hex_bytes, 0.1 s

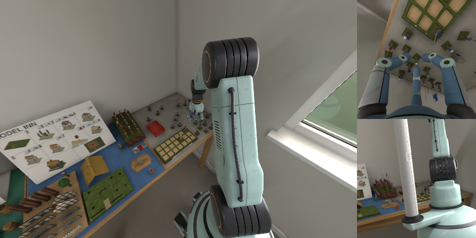R 114 580 568, 4 100 3, -69 0 73, 27, tips 0 -21 147, 18 11 147, -18 11 147. Base. Head -41 46. Camera 698, 0 72 70, 100 0 0

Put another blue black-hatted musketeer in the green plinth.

7607B487781A82E803D01800800800800800800800800800800800800800800
